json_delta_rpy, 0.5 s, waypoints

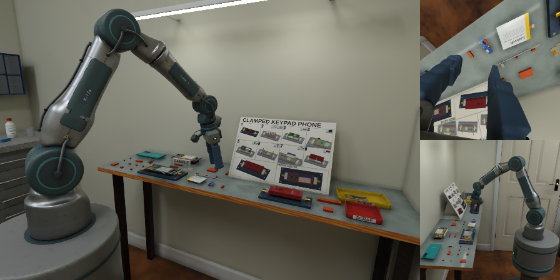R 539 -241 102, 23 -7 -97, 72 68 12, 52. Base. Camera -332 -635 405, 88 42 -22, 43 -90 1

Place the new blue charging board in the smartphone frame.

{"arm": {"position": {"x": 10.0, "y": -8.9, "z": -39.5}, "rotation": {"roll": 0.1, "pitch": -0.4, "yaw": -30.1}}, "base": {"forward": 0.0, "left": -0.1, "turn_left": 0.0}}
